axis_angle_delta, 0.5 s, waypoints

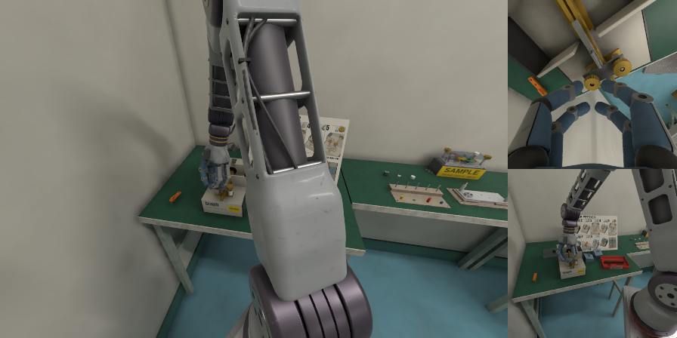R 716 -189 934, 0 29 -96, -100 0 0, 25, tips 18 -20 147, 18 21 147, -18 11 144, -18 -12 144. Base. Head -50 37. Camera 270 123 1388, 51 -62 -60, -77 -64 0

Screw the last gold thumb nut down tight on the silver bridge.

position: -1.4 -0.9 0.0; rotation: 0.00 0.00 1.00 68.2; gripper: 2.8; thumb: 0.0 -0.1 -0.1; index: 0.0 0.1 -0.1; middle: 0.0 1.0 0.2; ring: 0.0 -0.9 0.2
base: 0.0 0.0 0.0
